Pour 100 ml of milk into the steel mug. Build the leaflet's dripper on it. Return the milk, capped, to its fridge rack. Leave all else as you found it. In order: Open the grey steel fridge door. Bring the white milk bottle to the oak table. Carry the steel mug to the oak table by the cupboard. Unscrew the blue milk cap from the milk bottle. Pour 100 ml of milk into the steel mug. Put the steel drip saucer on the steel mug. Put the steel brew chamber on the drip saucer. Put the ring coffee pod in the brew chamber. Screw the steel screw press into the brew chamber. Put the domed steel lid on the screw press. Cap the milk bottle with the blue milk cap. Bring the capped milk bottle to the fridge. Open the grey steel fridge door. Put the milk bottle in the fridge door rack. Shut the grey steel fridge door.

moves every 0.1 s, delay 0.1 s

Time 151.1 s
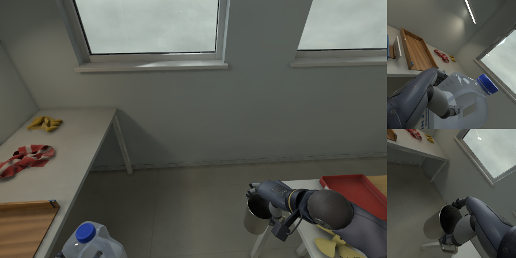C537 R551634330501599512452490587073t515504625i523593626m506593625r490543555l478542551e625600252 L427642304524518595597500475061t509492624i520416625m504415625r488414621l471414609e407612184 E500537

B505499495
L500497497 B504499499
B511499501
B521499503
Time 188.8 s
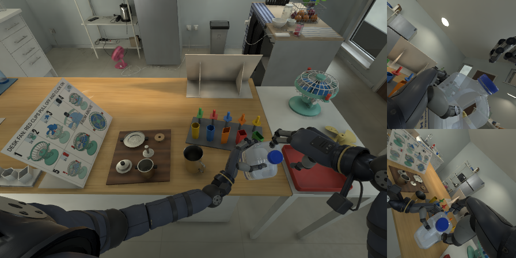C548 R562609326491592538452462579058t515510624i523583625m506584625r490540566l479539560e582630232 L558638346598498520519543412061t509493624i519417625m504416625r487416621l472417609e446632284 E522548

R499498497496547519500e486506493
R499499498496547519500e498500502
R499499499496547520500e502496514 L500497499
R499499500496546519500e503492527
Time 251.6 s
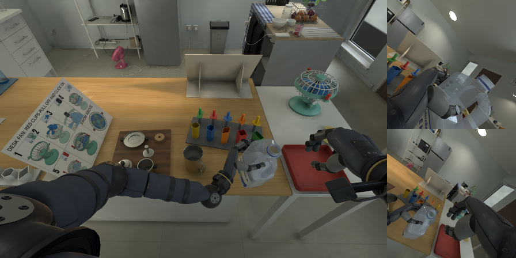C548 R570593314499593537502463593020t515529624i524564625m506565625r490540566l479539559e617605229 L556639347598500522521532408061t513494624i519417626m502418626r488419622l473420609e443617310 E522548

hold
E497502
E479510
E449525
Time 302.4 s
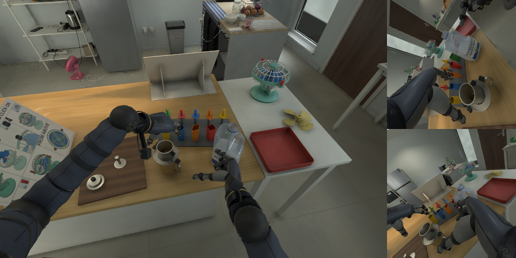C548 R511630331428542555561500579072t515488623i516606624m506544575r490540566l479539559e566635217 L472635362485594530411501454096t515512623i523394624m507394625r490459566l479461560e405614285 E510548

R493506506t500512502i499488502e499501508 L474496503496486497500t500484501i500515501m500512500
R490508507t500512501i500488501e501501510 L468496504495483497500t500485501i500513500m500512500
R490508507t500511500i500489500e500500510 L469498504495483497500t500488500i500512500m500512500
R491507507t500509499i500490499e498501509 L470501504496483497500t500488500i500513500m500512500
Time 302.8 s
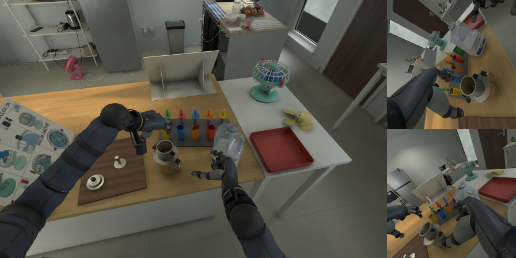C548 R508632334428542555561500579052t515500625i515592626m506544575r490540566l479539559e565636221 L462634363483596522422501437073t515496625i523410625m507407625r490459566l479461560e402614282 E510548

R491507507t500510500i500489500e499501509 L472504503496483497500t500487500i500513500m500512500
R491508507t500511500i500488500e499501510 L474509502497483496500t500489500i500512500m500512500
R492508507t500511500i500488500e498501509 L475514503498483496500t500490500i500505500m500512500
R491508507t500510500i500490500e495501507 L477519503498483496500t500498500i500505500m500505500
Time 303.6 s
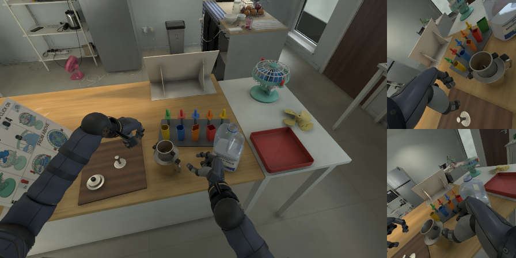C548 R500639340428542555561500579019t515522624i515569625m506544574r490540565l479539559e560636227 L441646365490599506463502407035t515479625i523429625m507429625r490459566l479461560e401619271 E510548

R492507507t501515497i502488497m500500498r500501499l500500499 L479524502498483495500t500495499i500503499m500503499r500500499l500500499
R492507507t499495502i499510503m500500502r500500502l500500501 L479523502498483496500t500501500i501500500m500499500r500500501l500500501
R491508507 L478522502498484496500t500501500i500499500
R491508507 L474521502499488497500
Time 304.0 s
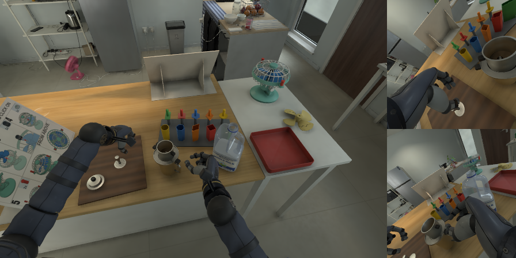C548 R496642343428542555561500579008t515530623i516563624m507543574r490540565l478539559e556636229 L432656366497600501488501401030t515476624i524431625m507430625r490460566l478461559e404622266 E510548

R491507507 L471519503499492498500
R491508506 L468517503499495499500
R491507506 L468514503
R495504504 L479508501501500500500
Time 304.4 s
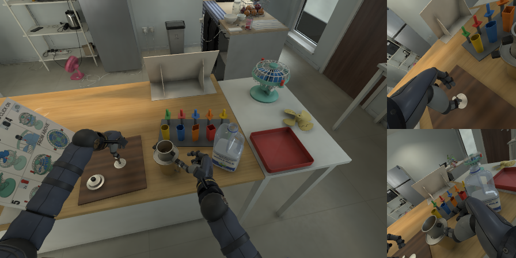C548 R492646346428542555561500579017t515525624i515569626m507544575r490540566l478539559e551636231 L419665367500600499499499400032t515477624i523430625m507430625r490460566l478461560e402621265 E510548

L493502500
hold
hold
L501500500
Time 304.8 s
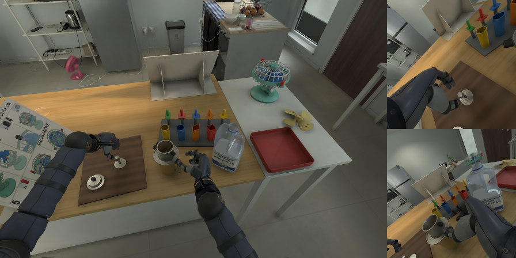C548 R492646347428542555561500579017t515525624i515569626m507544575r490540566l478539559e551636231 L415666367500600500498500400032t515477624i523430625m507430625r490460566l478461560e401621264 E510548

hold
R500501501
R500501502 L501501500
hold
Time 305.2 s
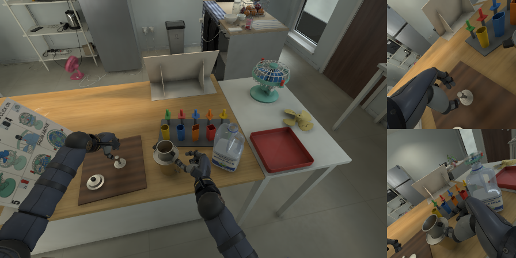C548 R492647347428542555561500579017t515525624i515569626m507544575r490540566l478539559e551636232 L416666367500600500498500400032t515477624i523430625m507430625r490460566l478461560e401621264 E510548

hold
R501500500
hold
R497501502e504500505 L499502500
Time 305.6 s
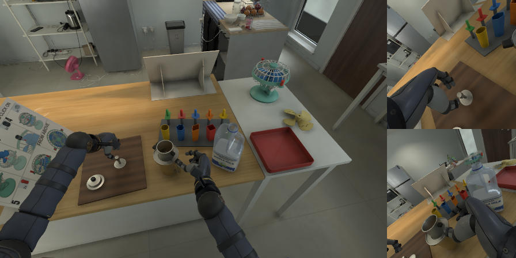C548 R492647347428542555561500579017t515525624i515569626m507544575r490540566l478539559e551636232 L416666367500600500498500400032t515477624i523430625m507430625r490460566l478461560e401621264 E510548

R491504506e503499512 L499507500
R487508509e500499516 L500512500
R486509510e498498517 L500513500
R487508509e498498516 L500512500
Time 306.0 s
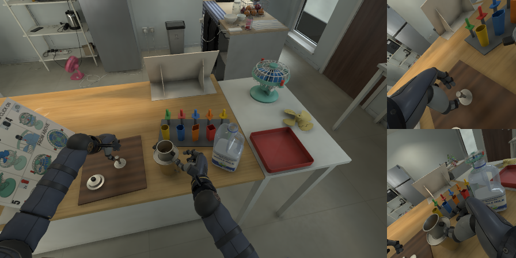C548 R488649350428542555561500579017t515525624i515569626m507544575r490540566l478539559e551635238 L416670367500600500498500400032t515477624i523430625m507430625r490460566l478461560e402621264 E510548

R489505507e498498513 L500510500
R491504506e498498511 L500509499
R493504505e499498510 L500506499
R494504505e500498509 L500506500
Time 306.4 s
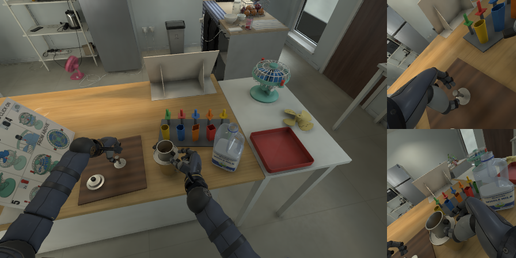C548 R483651353428542555561500579017t515525624i515569626m507544575r490540566l478539559e550635243 L416674367500600500498500400032t515477624i523430625m507430625r490460566l478461560e403622264 E510548

R494504505e500498509 L500505500
R495503504e500498507 L500504500
Re500499503
hold
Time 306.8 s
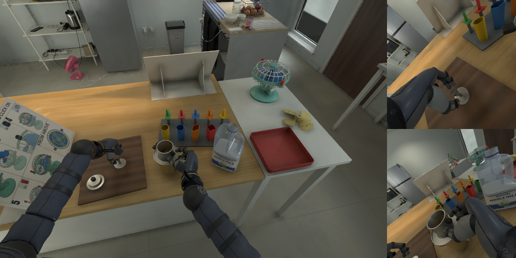C548 R481653355428542555561500579017t515525624i515569626m507544575r490540566l478539559e550634246 L415676367500600500498500400032t515477624i523430625m507430625r490460566l478461560e404622264 E510548

hold
hold
R500500500
L500499500
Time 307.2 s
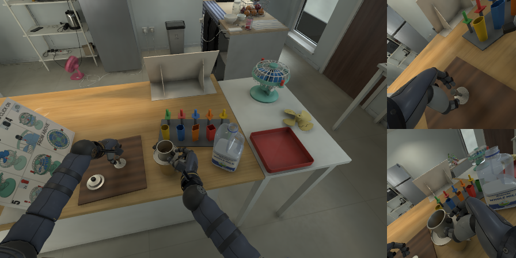C548 R481653355428542555561500579017t515525624i515569626m507544575r490540566l478539559e550634246 L415676367500600500498500400032t515477624i523430625m507430625r490460566l478461560e404623264 E510548

hold
hold
hold
Rt501506500i500494500 Lt500496500i500504500m500504500
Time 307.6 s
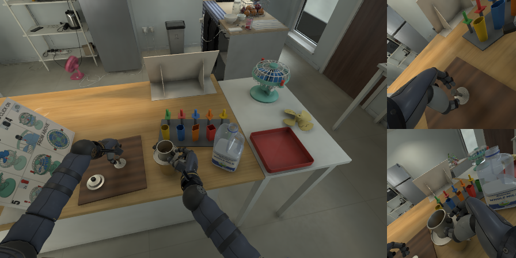C548 R481653355428542555561500579017t515525624i515569626m507544575r490540566l478539559e550634246 L415676367500600500498500400032t515477624i523430625m507430625r490460566l478461560e404622264 E510548

hold
Rt500506500i500494500 Lt500496500i500504500m500504500
Rt500505500i501493500 Lt500496500i500504500m500504500
Rt500504500i501493500 Li500504500m500504500
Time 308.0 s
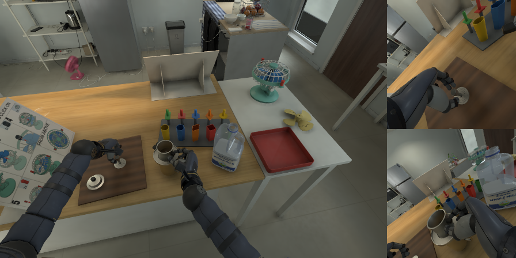C548 R481653355428542555561500579007t515531624i515563626m507544575r490540566l478539559e550634246 L415676367500600500498500400023t515472624i523434625m507434625r490460566l478461560e404622264 E510548

Rt500504500i501493500 Lt500497500i500504500m500504500
Rt500503499i500495498 Lt500497500i500504500m500504500
Rt501513496i502486495m500500498r500500498l501500499 Lt500497500i500504500m500504500
Rt502522491i504479490m500500497r500500497l501500497 Lt500496500i500504500m500504500
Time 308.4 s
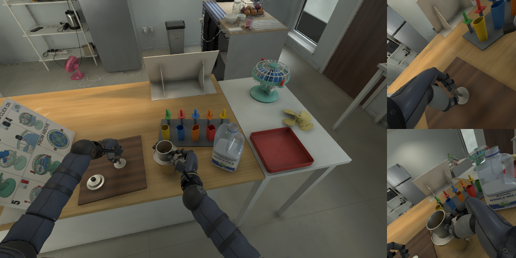C548 R481653355428542555561500579003t515533625i516558626m507544575r490540566l478539559e550634246 L415676367500600500498500400014t515469624i523439625m507439625r490460566l478461560e404622264 E510548

Rt503526489i505476488m500500497r500500497 Lt500501500i500499500m500504500
Ri502475488m500500497r500500497l501500497 Li500499500m500505500
Rm500500497r500500497 Lt500495499i500503499m500501499
Rm500500497r500500497l500500498 Lt501485496i499508498m499503498r500500497l501500498
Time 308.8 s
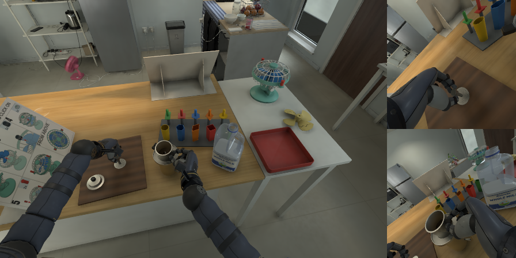C548 R481653355428542555561500579001t514535624i517558625m507544571r490540562l479539556e550634246 L415676367500600500498500400013t515470624i524439625m507443626r490460566l478461560e404622264 E510548

Rm500500497r500500497l500500498
Lt501486496i499507498m500505498r500500497l501500497
Rm500500497r500501497l500501498 Lt502485495i498509497m500506497r500500497l501500497
Lt502483494i498510496m500507496r500500497
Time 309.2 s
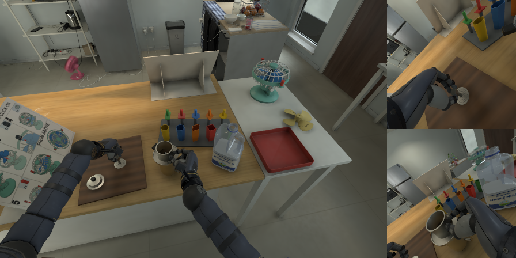C548 R481653355428542555561500579000t514535624i517558626m507544567r490540559l479539554e550634246 L415676367500600500498500400009t515466624i524440625m506443625r490460563l479461557e404622264 E510548

Rt505523490m500500497l500501498 Lt502482494i498511497m499508497r500500497l500500498
Lr500500497l500500498
Rm500501498r500501499l500501499 L500491500t502481493i498511496l500500498
L500474500i498512496r500499497l500499498
